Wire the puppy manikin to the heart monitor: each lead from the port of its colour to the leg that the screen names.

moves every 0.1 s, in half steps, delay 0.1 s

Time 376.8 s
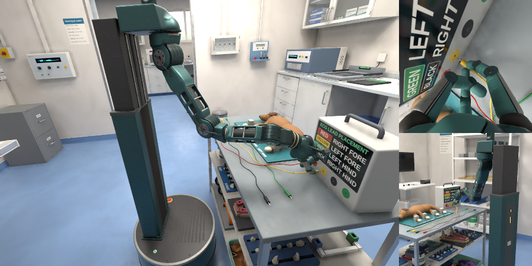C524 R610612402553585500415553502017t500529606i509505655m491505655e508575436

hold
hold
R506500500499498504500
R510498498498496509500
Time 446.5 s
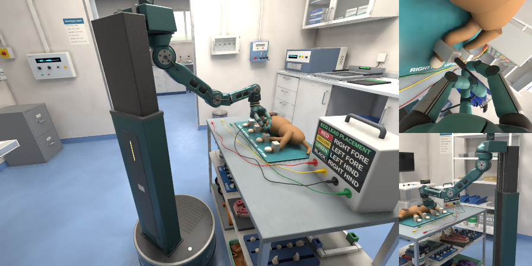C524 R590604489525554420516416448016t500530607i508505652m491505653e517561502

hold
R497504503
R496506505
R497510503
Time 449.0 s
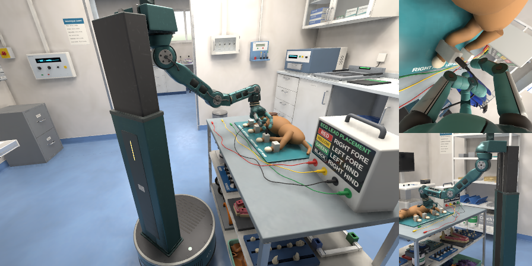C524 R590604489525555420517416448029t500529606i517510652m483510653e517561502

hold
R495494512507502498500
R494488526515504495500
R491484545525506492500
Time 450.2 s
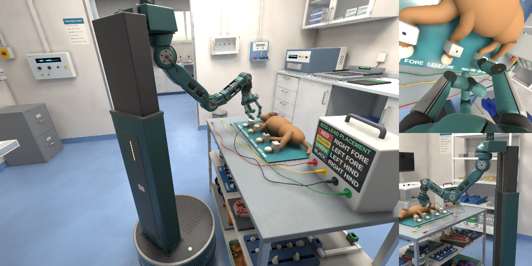C524 R580598523531587462504459409027t500529606i516509652m484509653e509568503

R465504562537496500500
R465508559537494503500
R463510555536492507500
R464512551536492510500
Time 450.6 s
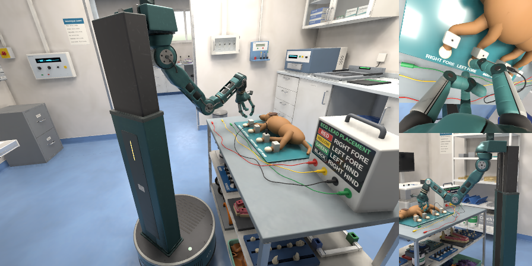C524 R572600537530595488508485401027t500529606i516509652m484509653e504573501

R467514545535492511500
R467516538534492513500
R467518532532490515500
R468520528531490516500
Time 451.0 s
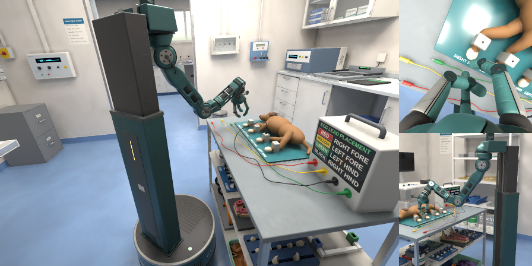C524 R564603547520597515515512402027t500529606i516509652m484509653e500576497

R469522524531490519500
R472522518531490519500
R474522512530490520500
R478522507529492522500
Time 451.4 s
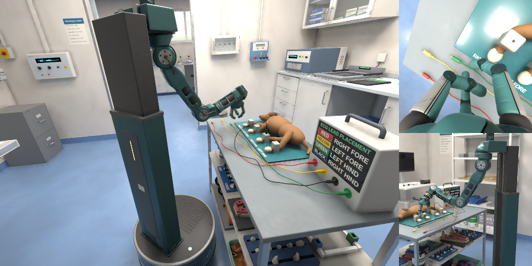C524 R557608552505592538519537409027t500529606i516509652m484509653e498578492

R482522503527492523500
R486520501521494518500
R492516501514496512500
R494508500508498507500
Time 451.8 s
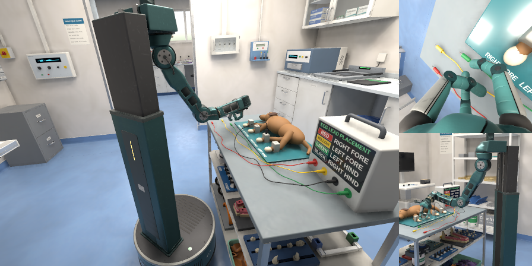C524 R554612553490585552516553417027t500529606i516509652m484509653e499578490

hold
R500500500
hold
R500504503
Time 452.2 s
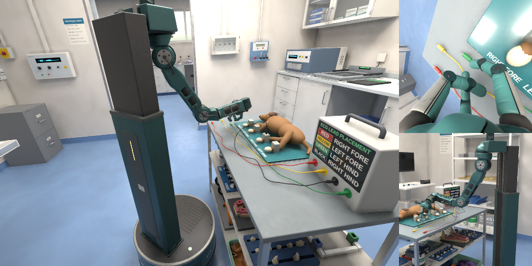C524 R553612553489584553516555418027t500529606i516509652m484509653e499578490

R496526517
R493546533
R492544530
R496530520
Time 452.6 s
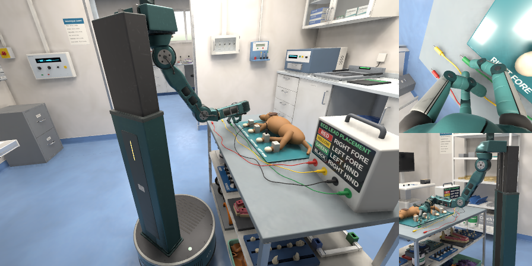C524 R552620558489584553516554418027t500529606i516509652m484509653e499578492

R499516510
R500508503
R500504500
R500502500
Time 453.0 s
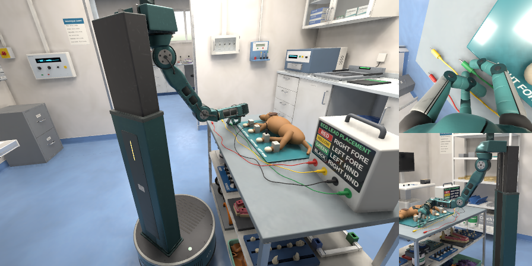C524 R552622560489584553516554418027t500529606i516509652m484509653e499578492

hold
hold
R500500500i491495500m508495500
hold
hold
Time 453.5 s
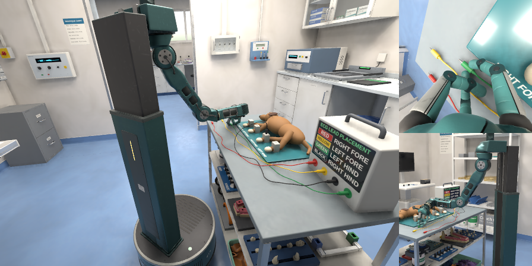C524 R552622560489584553516554418021t500529606i511507653m488507653e499578492

Ri493496499m508496498
Ri490494497m511494496
Ri487493495m514492494
Ri485491492m516491492
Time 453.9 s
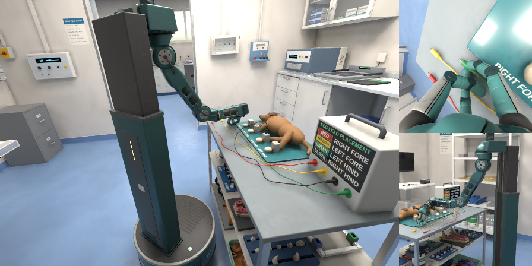C524 R552622559489584553516554418018t500529607i510506655m490506655e499578492

Rt500500499i483490490m517490490
Rt500500498m517490489
hold
hold
hold
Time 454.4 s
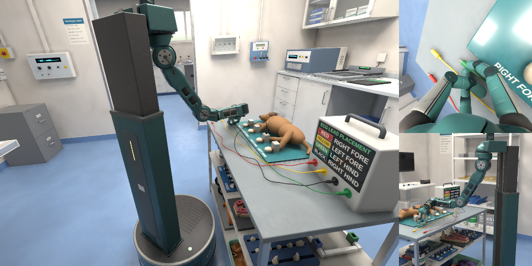C524 R552622559489584553516554418017t500529604i510506655m491505654e499578492

R499492502
R499480502
R500464500
R500454500
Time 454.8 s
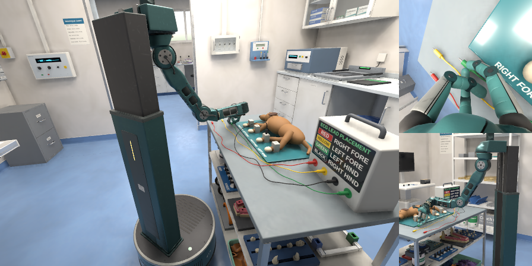C524 R552618560489584553516554418017t500529605i509505655m491505654e499578492

R500466500
hold
hold
hold
hold
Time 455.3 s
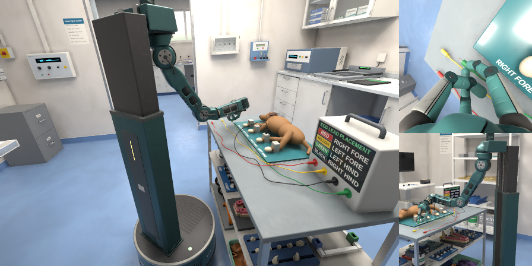C524 R552614560489584553516554418017t500529604i509505655m491505654e499578492

hold
hold
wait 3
R502492489497500492500
R504482477492498485500
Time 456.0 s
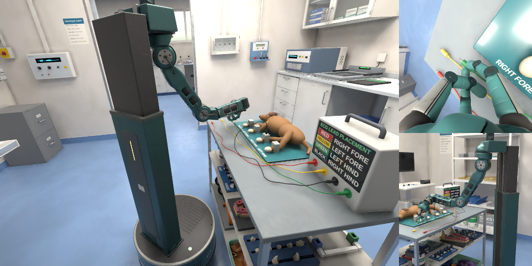C524 R552613559491585553517553417017t500529605i509505655m491505654e498578492

R504480464484498479500
R506482453481498473500
R507482448479498469500
R507484446479498469500
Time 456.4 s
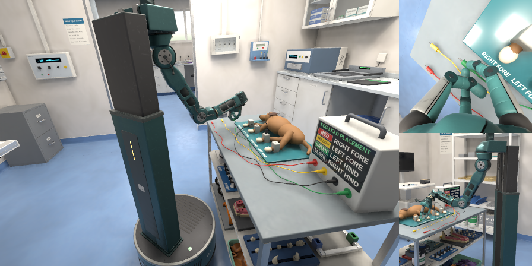C524 R554609549508591541528537411017t500529604i509505655m491505654e494581490

R508484444479496469500
R508486444478496471500
R510488443477498472500
R510490440475498471500
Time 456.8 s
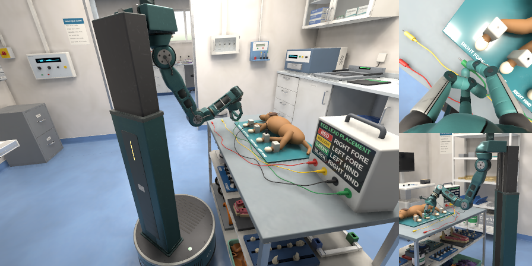C524 R557606536529592526536515408017t500529605i509505655m491505654e489583487

R510490440475498471500
R511492441477498472500
R511492441475498474500
R514492438472498474500
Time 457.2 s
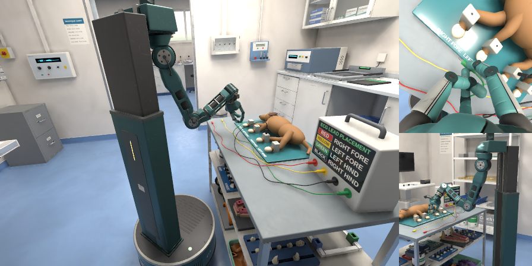C524 R560603522548587510538489408017t500529604i509505655m491505654e484585485

R515494436472498474500
R516496435471500475500
R518496433470500477500
R520496430469500478500
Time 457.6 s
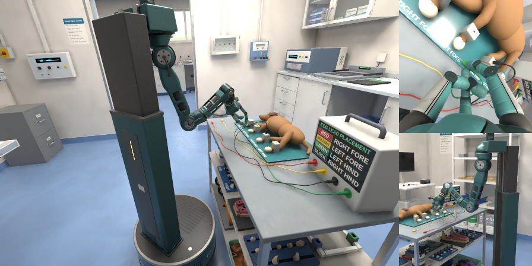C524 R564602507564576493534463414017t500529604i509505655m491505654e479587483

R524498429467500480500
R528496427467500483500
R534498424465502489500
R538498422462504492500
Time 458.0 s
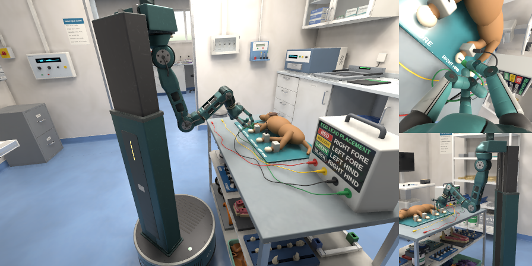C524 R570601490573564475528439426017t500529605i509505655m491505654e477587481

R545498423463504497500
R548498425463504503500
R553498429465502510500
R555498436466502515500
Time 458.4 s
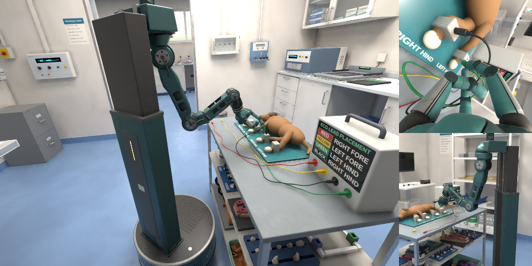C524 R581600472571555457528421446017t500529604i509505655m491505654e486585481

R553502448467504520500
R548506459472504521500
R529508478481502516500
R511508491489500509500
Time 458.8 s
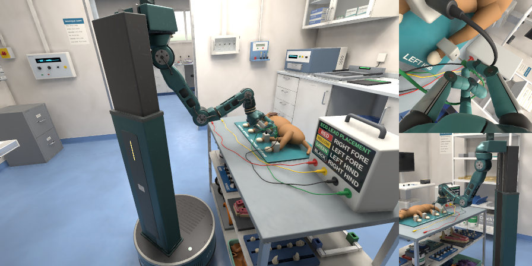C524 R590602463563554444539416462017t500529605i509505655m491505654e500579482

R501504498
hold
hold
hold
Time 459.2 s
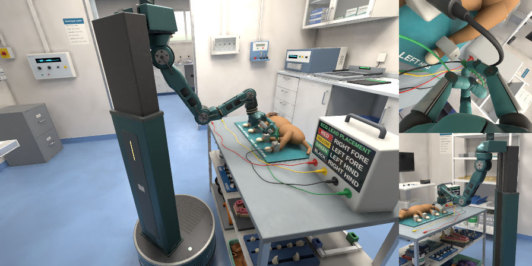C524 R591602462562554443540416464017t500529604i509505655m491505654e500578482

hold
hold
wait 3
R500504500
R500510500
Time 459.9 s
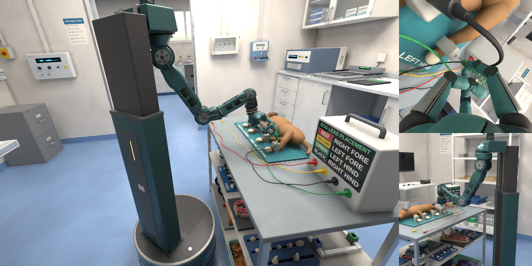C524 R591602462562554443540416463017t500529605i509505655m491505654e500578482

R498510499502500501500
R500506500
R500504500
R500504500
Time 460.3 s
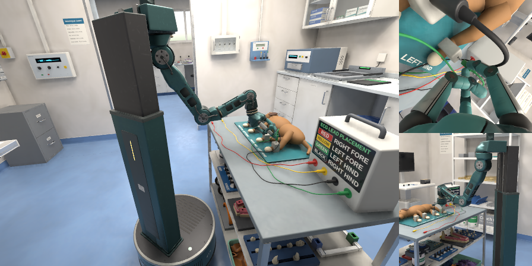C524 R591604462562555444540416463017t500529604i509505655m491505654e500579482

R500504500
R500504500
hold
hold
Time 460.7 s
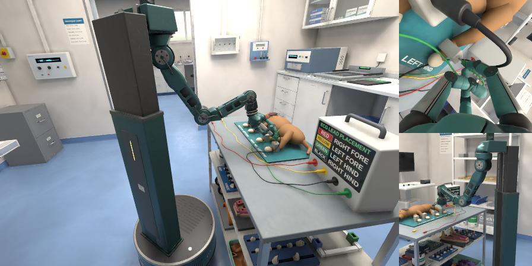C524 R591605462562555444540416463017t500529604i509505655m491505654e500579482

hold
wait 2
R500504500
R500506500
R500508500
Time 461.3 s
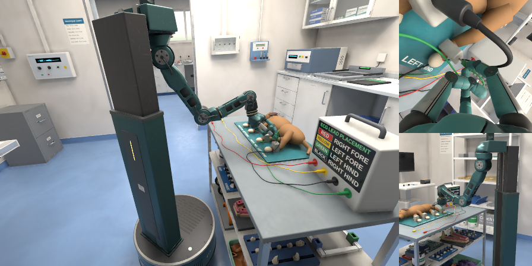C524 R591605462562555444540416463017t500529604i509505655m491505654e500579482

R500508500
R500510500
R500512500
hold
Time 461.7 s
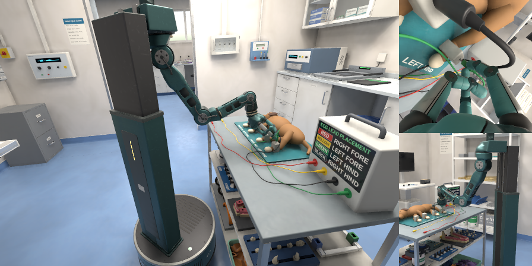C524 R591606462562554443540416463017t500529604i509505655m491505654e499579482

hold
hold
hold
hold
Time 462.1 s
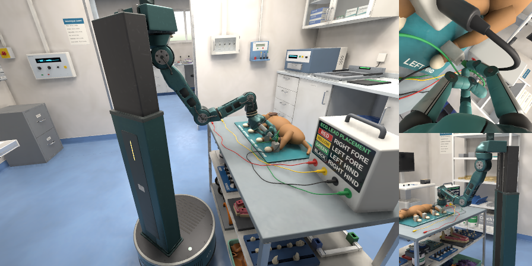C524 R591606462562555444540416463017t500529604i509505655m491505654e499579482

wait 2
Rt500500501i506504501m494503501
Ri510506500m490506500
Rt500500502i509505500m491505500
Ri508504500m493504500
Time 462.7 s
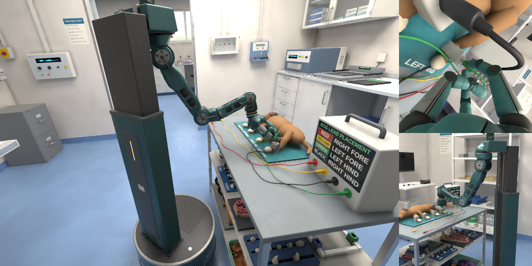C524 R591607462562555444541416463028t500529606i516509655m484509654e499579482

Ri501501499m499501499
hold
Ri498499499
Ri499499499
Rm500500499
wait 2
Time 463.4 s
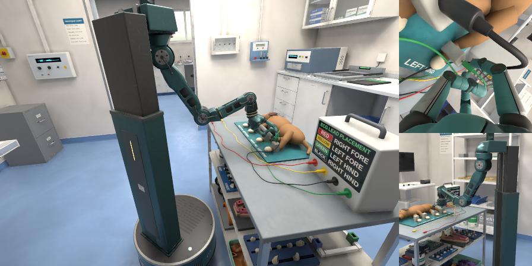C524 R591607462562555444540416463029t500529607i517510653m483510653e499579482

R508484494
R515472489
R511480491498502499500
hold
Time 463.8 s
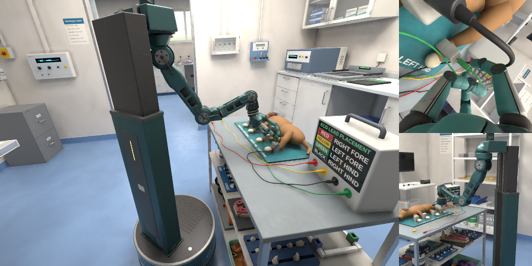C524 R593603461562555444540416463029t500529607i517510653m483510652e502578482

R500498500500500500500
hold
R500500500i499499500m502499500
Ri489494498m510494499
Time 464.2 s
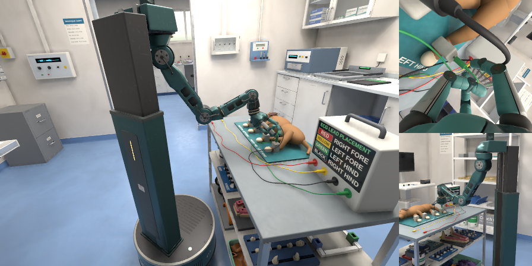C524 R593603461562554443540416463029t500529607i517510653m483510652e502577482

hold
Rm509495499
Ri494497499m507496499
Ri491495497m511494496
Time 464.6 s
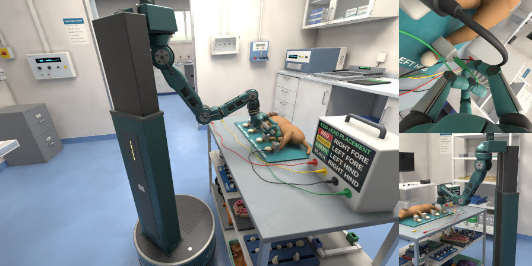C524 R593603461562554443540416463018t500529607i509505653m490506653e502577482

Ri488493495m514492494
Rt500500499i485491493m516490491
Rt500500498i483490490m519489488
Ri482490488m518490488
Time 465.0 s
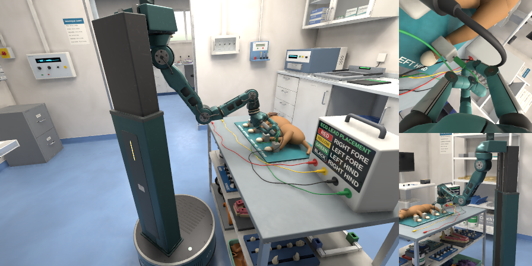C524 R593602461562554443540416463016t500529606i508505654m491505654e502577482

hold
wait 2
R497504503
R497506503
R497508503
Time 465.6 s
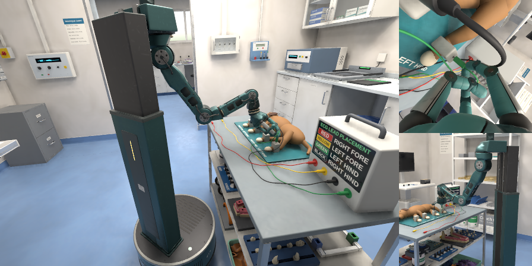C524 R593602461562554443539416463016t500529605i508505653m491505654e502578482

R499512502
R499518502
R499522502
R497524500
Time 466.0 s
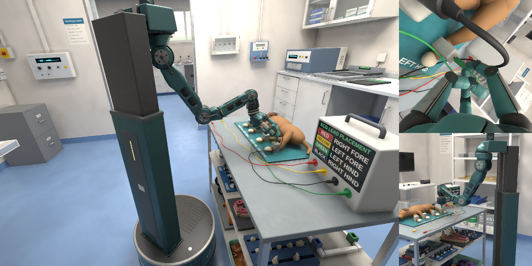C524 R593603461562553443539415463016t500529605i508505653m491505654e501578482

R497528500
R498530499
R497532500
R500526500t500500502i495497496m507496495
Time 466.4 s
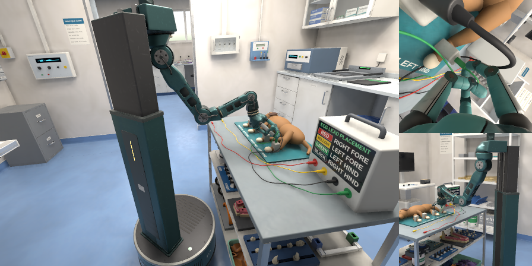C524 R592605461563553443538415463016t500529605i508505653m491505653e501578482

Ri493496495m510494493
Ri491495493m513493492
Ri488493492m517490489
Rt500500498i485491491
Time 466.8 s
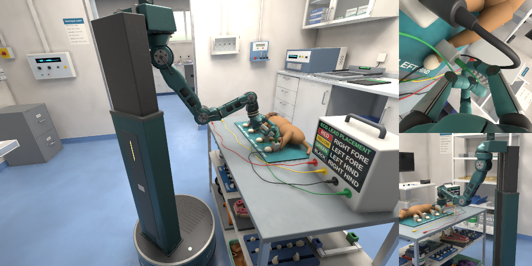C524 R593605461563553443538415464017t500529607i509505651m490506652e501578482

Ri485492493
R499520502
R499510502
R499500502
R499500502
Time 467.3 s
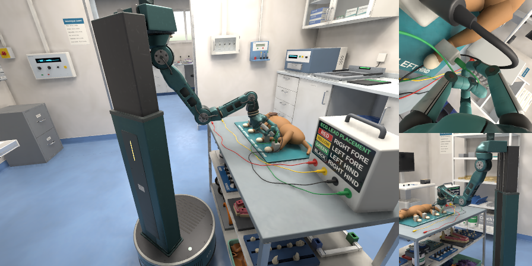C524 R593605461562554443539416463017t500529605i509505652m491505652e501578482

R499500502
hold
hold
Rt500500502i508504500m494504500
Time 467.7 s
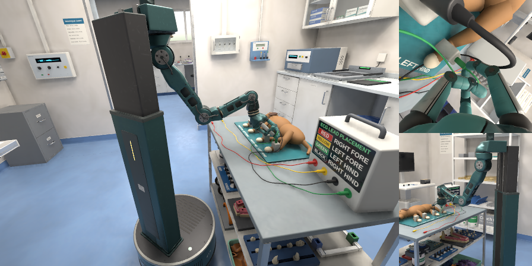C524 R593605461562554443540416463016t500529605i509505653m491505652e501578482

Rt500500499i509505499m491505499
Ri509505499m491505499
Rt500500499i508504500
Ri502501501m499500501
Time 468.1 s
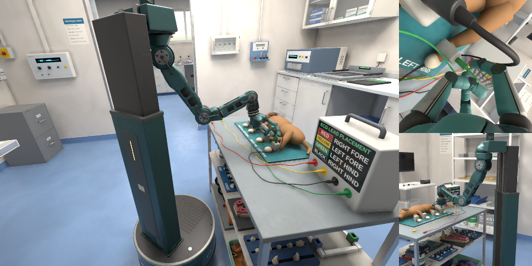C524 R592605461562555443540416463030t500529604i517510652m482510651e501578482

Rt500500501i499499501m502499501
Rt500500502
Ri498499500
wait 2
R489496504505500494500
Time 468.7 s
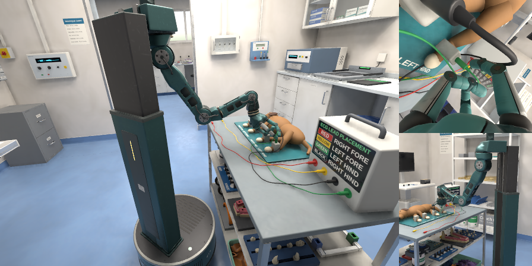C524 R592605461562554443540416463027t500529606i516509652m484509652e501578482

R474492509513500488500
R453488515521500484500
R438486523527500481500
R430490535531502482500
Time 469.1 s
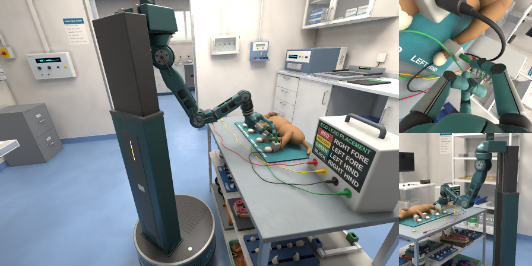C524 R583602465568555451530419450027t500529606i516509652m484509652e489584480

R430492548534502485500
R431496562535500490500
R433500575537500497500
R440502583537500503500
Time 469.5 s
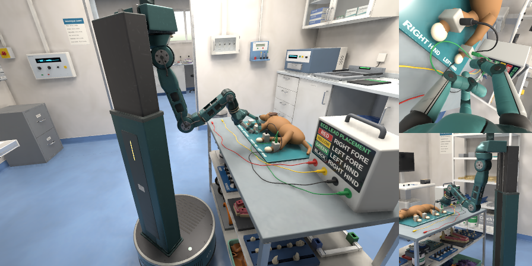C524 R568601479572561467524433430027t500529606i516509652m484509652e474588480

R443504588536500507500
R450506592535500511500
R455508593534500513500
R460508592534500516500
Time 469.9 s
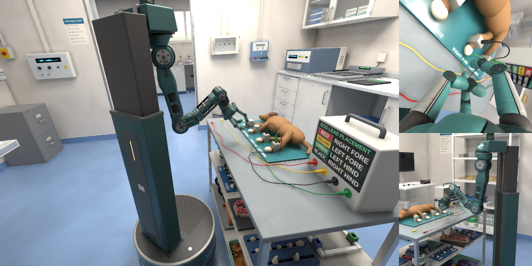C524 R556602499567572484527456415027t500529606i516509652m484509652e468589481

R464508591534500519500
R470508590531502522500
R471508589530502523500
R476508587530500523500
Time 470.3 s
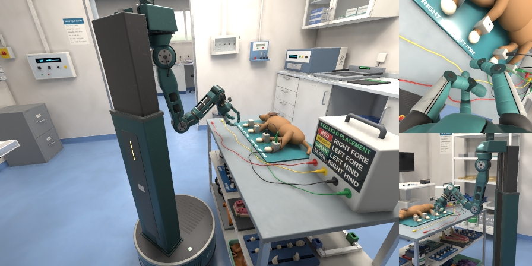C524 R548605520555584502531482407027t500529606i516509652m484509652e470589483

R478508584529500525500
R481508581528500526500
R485508579528500526500
R486510578526500528500
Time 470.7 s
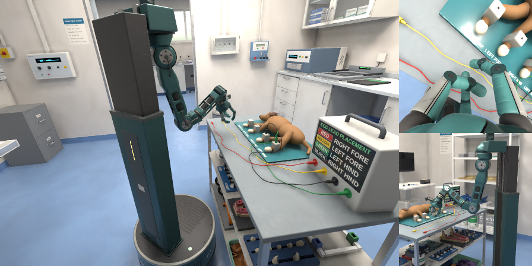C524 R544607539538590520531508405027t500529606i516509652m484509652e475588486

R487510576525500529500
R490508573525500529500
R493508570523502528500
R494510569523502528500
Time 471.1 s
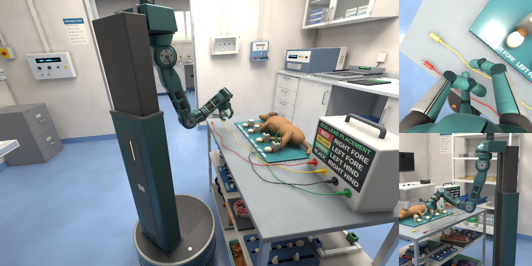C524 R541609556517591537526532409027t500529606i516509652m484509652e481586490

R495510564522500529500
R499510560524500531500
R500510555522500529500
R501512545516500521500
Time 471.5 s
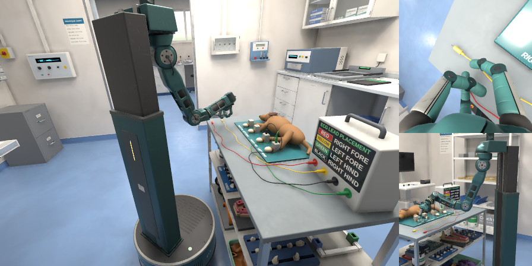C524 R539611570497586552516551416027t500529606i516509652m484509652e487583494

R501510533510500513500
R500506516
hold
R500500500
